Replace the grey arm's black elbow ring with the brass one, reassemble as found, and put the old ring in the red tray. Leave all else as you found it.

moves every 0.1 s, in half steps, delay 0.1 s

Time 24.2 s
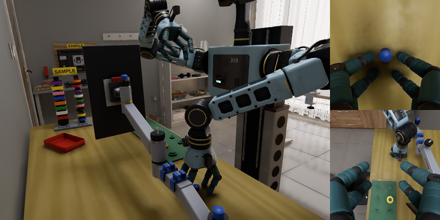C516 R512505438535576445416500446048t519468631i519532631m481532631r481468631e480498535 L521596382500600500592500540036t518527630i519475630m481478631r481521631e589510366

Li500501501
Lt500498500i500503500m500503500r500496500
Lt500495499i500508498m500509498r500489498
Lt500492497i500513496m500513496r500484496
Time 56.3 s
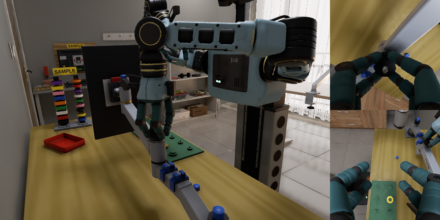C516 R512505438535576445416500446048t519468631i519532631m481532631r481468631e480498535 L494548372500600500531500595007t519511629i519488630m481488630r481513630e570500376

L501498503500346500500t499490495i500518491m500518491r500481491
L501498503500346500500t499490496i500517492m500517492r500482492e498492506
L501498503499346502500t499491496i500516493m500516493r500483492
L502498504499346502500
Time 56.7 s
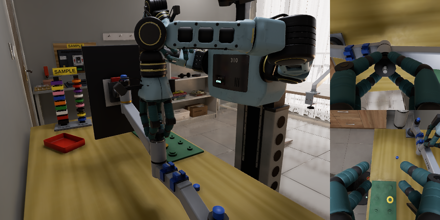C516 R512505438535576445416500446048t519468631i519532631m481532631r481468631e480498535 L494548372500600500450500587007t519512629i519488630m481488630r481513630e570499376

L502498504499346502500
L502498504501346503500i500515493e497488505
L501498503502346501500
L501498503502346501500
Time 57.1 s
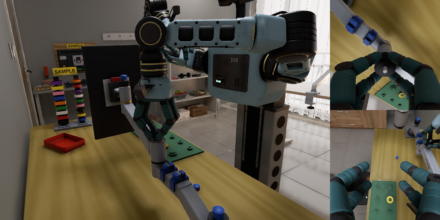C516 R512505438535576445416500446048t519468631i519532631m481532631r481468631e480498535 L494548372500600499402500522008t519512629i519488630m481488630r481513630e570497377

L501498503500346500500
L501498503500346500500
L501498503500346500500e496486510
L501498503499346502500
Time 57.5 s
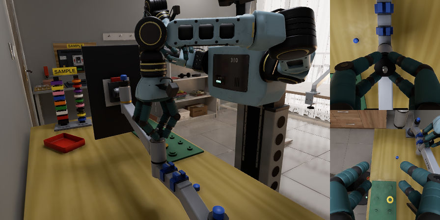C516 R512505438535576445416500446048t519468631i519532631m481532631r481468631e480498535 L494548372500600500418500443008t519512629i519488630m481487630r481513630e570495377

L502498504499346502500
L502498504499346502500
L501498503501346503500
L501500503501346503500
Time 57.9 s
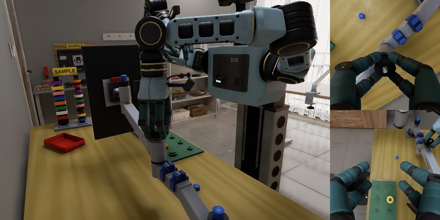C516 R512505438535576445416500446048t519468631i519532631m481532631r481468631e480498535 L494548372500600499487499401008t519512629i519488630m481488630r481513630e570493378

L502500501502346501500e495486511
L502500501502354501500
L502498501500392500500i500516493
L502500501500436500500
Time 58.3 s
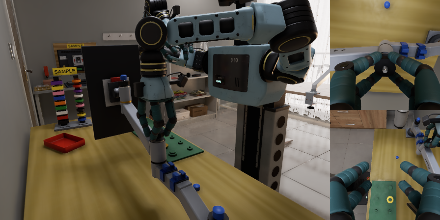C516 R512505438535576445416500446048t519468631i519532631m481532631r481468631e480498535 L493548372500600500563500422008t519512629i519488630m481488630r481513630e570491380

hold
hold
hold
hold
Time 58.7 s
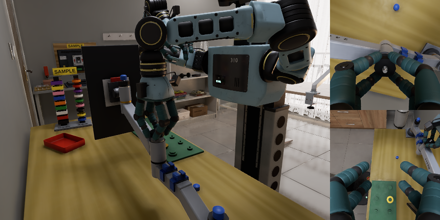C516 R512505438535576445416500446048t519468631i519532631m481532631r481468631e480498535 L493548372500600500576500435008t519512629i519488630m481487630r481513630e570490380

L503498502500502500500t500493497i500512494m500513494r500487494
L503498502500506500500t500498499i500504498m500504498r500495498
L503498502500522500500t500501500i500499500m500499500r500501500
L501498503500540500500t500503500i500497500m500497500r500503500
L501498503500570500500t500505500i500496500m500495500r500505500
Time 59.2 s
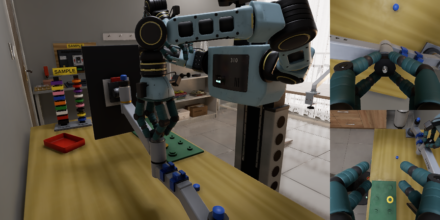C516 R512505438535576445416500446048t519468631i519532631m481532631r481468631e480498535 L494548372500600500574500433010t519513630i519486630m481486630r481514630e570490380

L502498501500598500500t500513501i500488501m500487501r500512500
L502498501500616500500t500515501i500487501m500486501r500513500
L502498501500626500500t500509501i500491501m500491501r500508501
L502500501500628500500i500496500m500497500r500503500
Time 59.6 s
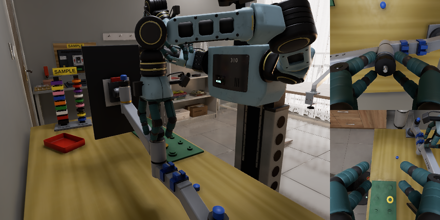C516 R512505438535576445416500446048t519468631i519532631m481532631r481468631e480498535 L493547372500600500538500407032t519525630i519477631m481476631r481525631e570491379

L503498502500630500500t500499500i500499500
L503500502498630499500r500499500
L502498504500630500500e497508498
L502498501500630500500
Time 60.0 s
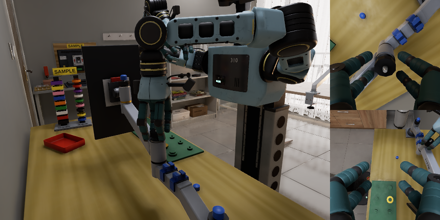C516 R512505438535576445416500446048t519468631i519532631m481532631r481468631e480498535 L494547372500600500469500405038t519527631i519473631m481473631r481528631e570494378

L502498501500630500500
L502500501500630500500
L502500501500628500500t500495500i500505500m500506500r500495500
L501498503500616500500t500489500i500511500m500512500r500488500
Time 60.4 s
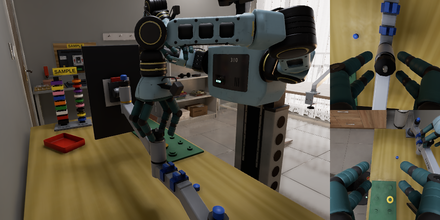C516 R512505438535576445416500446048t519468631i519532631m481532631r481468631e480498535 L494547372500600500415500447038t519527631i519473631m481473631r481527631e570495377

L501498503500598500500t500489500i500511500m500512500
L503498502499568502500t500497500i500505499m500505499r500495499
Lt500487496i500521492m500520492r500480492
L503498502499500502500t500496499i500507498m500507498r500493498
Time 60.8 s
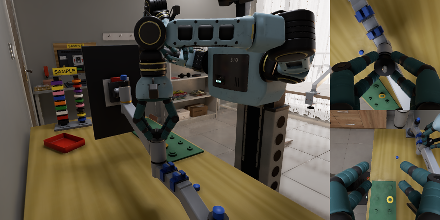C516 R512505438535576445416500446048t519468631i519532631m481532631r481468631e480498535 L493547372500600500400500501018t519517631i519483631m481484631r481517631e570497377

L502498501500466500500t500486494i500521490m500521490r500479490
L502498501500428500500t499478488i500534479m500532479r500466478e493490507
L502498501500398500500t499477488i500534478m500533478r500466478
L502498501500380500500t499481490i500531481m500529481r500469481
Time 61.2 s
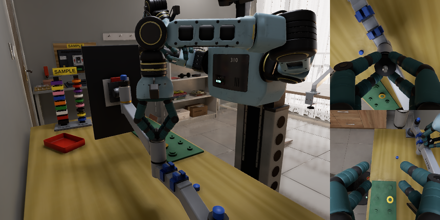C516 R512505438535576445416500446048t519468631i519532631m481532631r481468631e480498535 L494548372500600500400500492009t519512629i519487629m481490629r481512629e570496377

L502498501500370500500t499483491i500528483m500527483r500472483
L502498501500368500500t499484492i500527484m500525485r500473484
L502498501500366500500t499485493i500526486m500524486r500474486
L503498502499366502500t499486493i500525486m500523487r500475486
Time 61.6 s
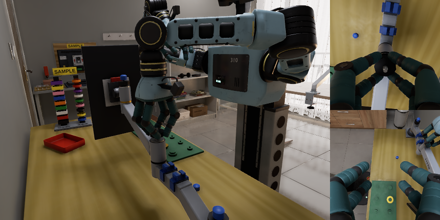C516 R512505438535576445416500446048t519468631i519532631m481532631r481468631e480498535 L493547372500600500427500432008t519512629i519487629m481490629r481512629e570495378

L503500502499366502500e497486508
L503500502500366500500t499486494i500524487r500476487
L502498501500366500500m500522488
L503498502500366500500
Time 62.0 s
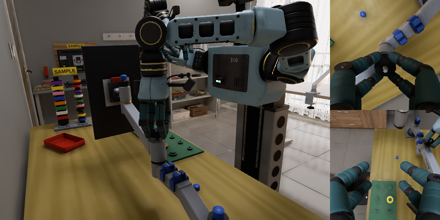C516 R512505438535576445416500446048t519468631i519532631m481532631r481468631e480498535 L493548372500600499491499400008t519512629i519487629m481490629r481512629e570493378

L502498501499366502500
L503498502499366502500
L503498502502374501500
L503498502502406501500t499487494i500523488m500521488r500477488
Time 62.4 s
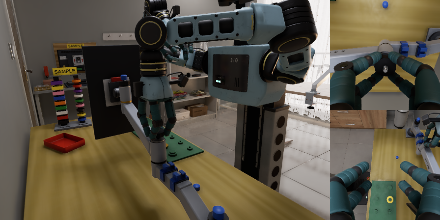C516 R512505438535576445416500446048t519468631i519532631m481532631r481468631e480498535 L493548372500600499559499419009t519512629i519487629m481490629r481512629e570491379

hold
hold
hold
hold
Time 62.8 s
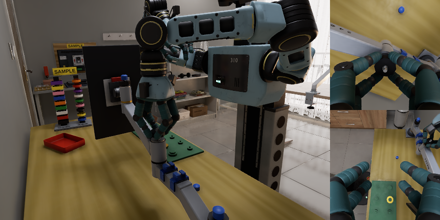C516 R512505438535576445416500446048t519468631i519532631m481532631r481468631e480498535 L494547372500600500586500449009t519512629i519487629m481490629r481512629e570490380

hold
L502496501
L502490501
L501482503
L502472504
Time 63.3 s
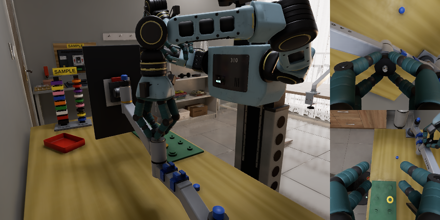C516 R512505438535576445416500446048t519468631i519532631m481532631r481468631e480498535 L494547372500600500586500450009t519512629i519487629m481490629r481512629e570490380

L502462504
L502456504
L501456503e492482516
L501462503e493484515
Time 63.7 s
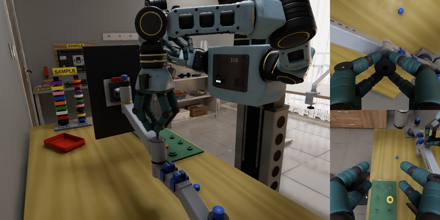C516 R512505438535576445416500446048t519468631i519532631m481532631r481468631e480498535 L494542372500600500586500450009t519512629i519487629m481490629r481512629e570488381

hold
L502486501
hold
hold
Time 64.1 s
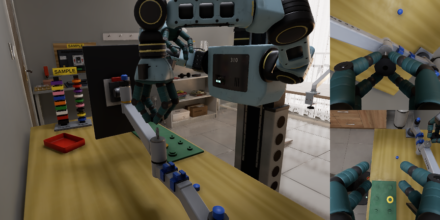C516 R512505438535576445416500446048t519468631i519532631m481532631r481468631e480498535 L493538372500600500586500450009t519512629i519487629m481490629r481512629e570486382

L503498502
hold
Lt499488495i500522488m500520489
L506502509500504500500i500522489r500478488
L512504519500508500500t499489495i500521489m500519490r500478489
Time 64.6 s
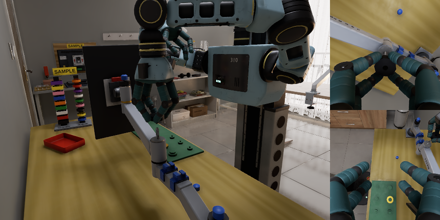C516 R512505438535576445416500446048t519468631i519532631m481532631r481468631e480498535 L493537372500600500586500450009t519512629i519487629m481490629r481512629e570486382

L518508535500518500500r500479489
L526512552500526500500
L534518569500536500500t499489496i500520490m500518491
L540522579500544500500
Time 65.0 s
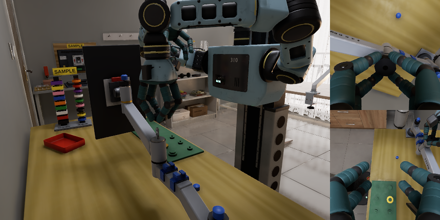C516 R512505438535576445416500446048t519468631i519532631m481532631r481468631e480498535 L496539378500600500581500441009t519513629i519487629m481490629r481512629e572485381

L542530583500548500500
L540538582501550498500
L537552573501550498500t499490496i500519491m500517491r500480490
L532568562501550498500i500518492m500516492r500481491
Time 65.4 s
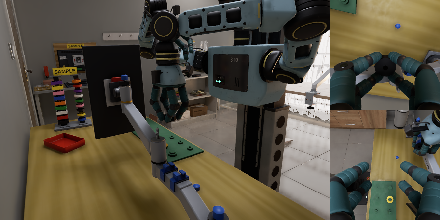C516 R512505438535576445416500446048t519468631i519532631m481532631r481468631e480498535 L502544390500600499564500423009t519513630i519487629m481490629r481512629e578484379

L525588547501550498500
L518604535501550498500t499491496r500482491
L515614526501550498500m500516492
L512618522500550500500i500517492m500515493
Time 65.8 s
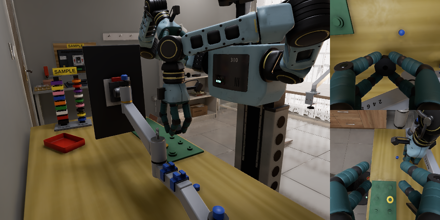C516 R512505438535576445416500446048t519468631i519532631m481532631r481468631e480498535 L506558397500600499541499409009t519513630i519487630m481489629r481513630e578488377

L512620522500550500500e477542492
L512620522502550501500i500518491m500516492r500481491e474544496
L512616522502546501500
L512608519502542501500
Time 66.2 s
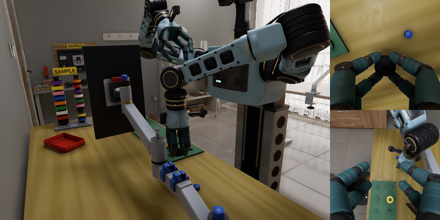C516 R512505438535576445416500446048t519468631i519532631m481532631r481468631e480498535 L507577400501600499514499401009t519513629i519487630m481489629r481512630e574495375

L509592515500534500500
L507576511499526502500t500490496i500519491m500517491r500481490
L505556508499516502500
L504538505
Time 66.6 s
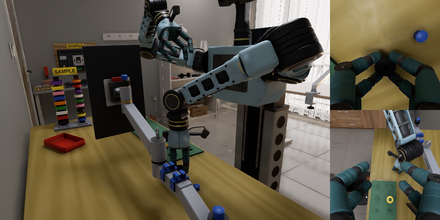C516 R512505438535576445416500446048t519468631i519532631m481532631r481468631e480498535 L508592403501600500496500400009t519513629i519487629m481489629r481512629e571501375

L503522502500504500500
L502512501500502500500t499493497i500514493m500513494r500485493
L502506501t500497499i500505498m500504498r500495498e500516496
Lt500501500i500499500m500499500r500501500e499512497
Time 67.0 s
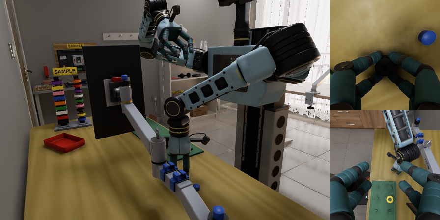C516 R512505438535576445416500446048t519468631i519532631m481532631r481468631e480498535 L508596403500600500493500400010t519513629i519487630m481489629r481513630e569504375

Lt500503500i500497500m500497500r500503500
Lt500505500i500495500m500495500r500505500
Lt499509501i500491501m500489501r500509501
Lt499510501i500491501m500487501r500510501
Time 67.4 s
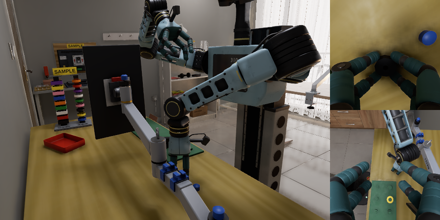C516 R512505438535576445416500446048t519468631i519532631m481532631r481468631e480498535 L508596403500600499493499400018t519517630i519483630m481485629r481517630e570505375

Lt499506501m500492501r500506501
L502500501t500502501i500495501m500494501
Li500496501
Lt500498500i500503500m500503500r500496500
Lt500494498i500510498m500510498r500490498
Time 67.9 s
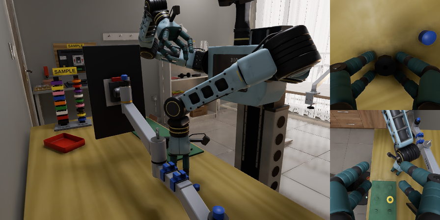C516 R512505438535576445416500446048t519468631i519532631m481532631r481468631e480498535 L508596403500600499493499400032t519524631i519476631m481475631r481524631e570505375

Lt500492498i500514497m500514497r500487497
Lt500495499i500508498m500508498r500493498
Lt500505502i500493502m500493502r500508502
Li500489503m500490503r500512503
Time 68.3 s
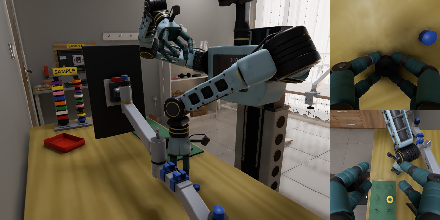C516 R512505438535576445416500446048t519468631i519532631m481532631r481468631e480498535 L508596403500600500493500400016t519518629i519485629m481486629r481515629e570505375

Lt500507502i500489502m500491502r500511502
L502500501t500505501r500505501
L502494501m500496500r500503500
L502484501t500503500i500496500
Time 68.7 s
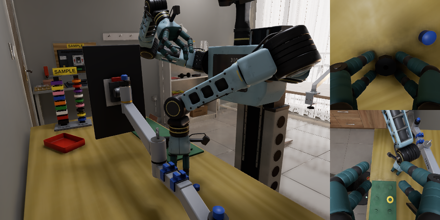C516 R512505438535576445416500446048t519468631i519532631m481532631r481468631e480498535 L508596403500600499493499400033t519524631i519475631m481477631r481525631e570505375

L499466502502504504500t500501500i500499500m500499500r500500499
L498446503503510507500t500505499i500495500m500494500r500505500
L494428506505518510500t500506499i500495500m500493500r500506500
L490414508508524514500t500505500
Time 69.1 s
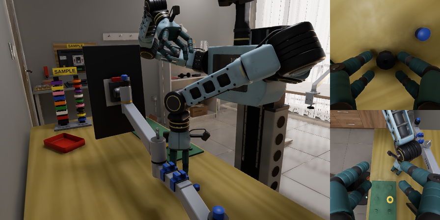C516 R512505438535576445416500446048t519468631i519532631m481532631r481468631e480498535 L508591403498600501490500400041t519529631i519471631m481472631r481528631e571503374

L485406509507530519500t500502500
L483402513509536523500
L480402513511540524500r500501500
L480400513510542525500
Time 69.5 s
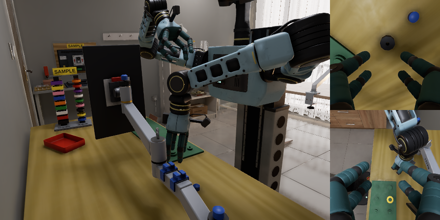C516 R512505438535576445416500446048t519468631i519532631m481532631r481468631e480498535 L505576405489599506474503403047t519532631i519468631m481468631r481531631e578500372

L480400513510542525500
L480398513510542525500e532484494
L480400513512542526500
L478400512513542525500
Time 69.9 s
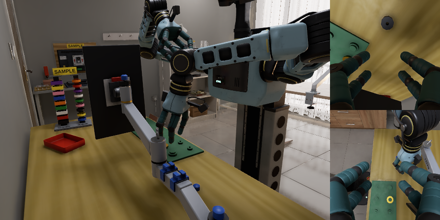C516 R512505438535576445416500446048t519468631i519532631m481532631r481468631e480498535 L502560407478596515452503412047t519532631i519468631m481468631r481532631e584498370

L472406511513542525500
L464412505516540524500
L449420498517538525500
L437428491522538526500
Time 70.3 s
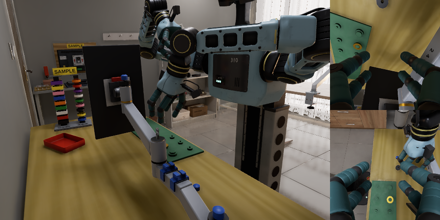C516 R512505438535576445416500446048t519468631i519532631m481532631r481468631e480498535 L497546408470591528434502425047t519532631i519468631m481468631r481532631e586497370

L424436485524536525500
L417446481526534523500
L417458485525530520500
L424470492522526518500
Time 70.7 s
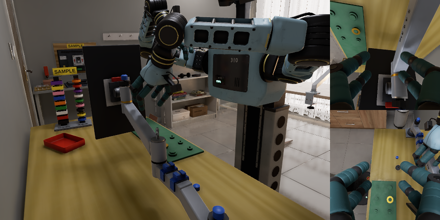C516 R512505438535576445416500447048t519468631i519532631m481532631r481468631e480498535 L485536406467582546420501440047t519532631i519468631m481468631r481532631e580500371

L440486502516520515500
L454500509511514512500
L471510512507508507500
L484512514
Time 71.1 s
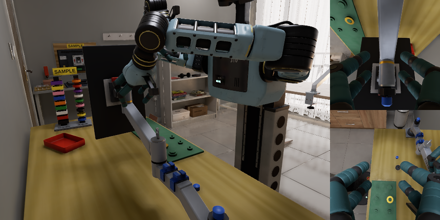C516 R512505438535576445416500446048t519468631i519532631m481532631r481468631e480498535 L475533406467575557414500450047t519532631i519468631m481468631r481532631e570503375

L494510510
hold
hold
L501500503
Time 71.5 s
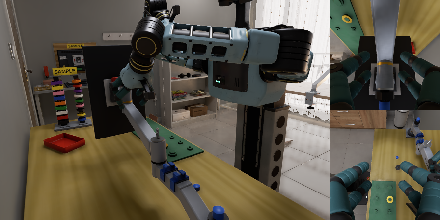C516 R512505438535576445416500446048t519468631i519532631m481532631r481468631e480498535 L473535408467574558413500450047t519532631i519468631m481468631r481532631e568505376

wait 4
L501502506
L499508509
L497514512
L494520517
